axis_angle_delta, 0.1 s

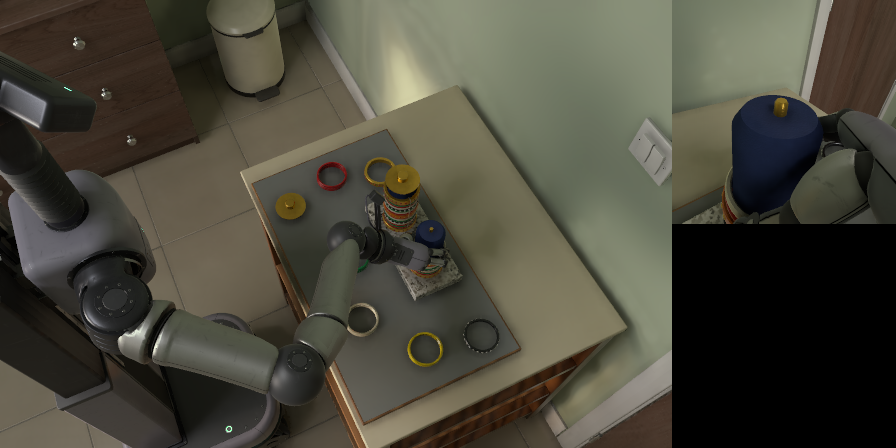R 619 -145 923, 60 30 -74, 52 -85 7, 63, tips 13 0 104, 20 75 106, 6 77 105, -8 35 49. Base. Camera 272 -633 2117, 15 45 -88, 92 -39 -5

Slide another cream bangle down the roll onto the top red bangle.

position: 0.0 0.0 0.3; gripper: 6.7; thumb: 0.0 -0.3 0.0; index: 0.0 0.2 0.0; middle: 0.0 0.3 0.0; ring: 0.0 0.0 0.0
base: 0.0 0.0 0.0
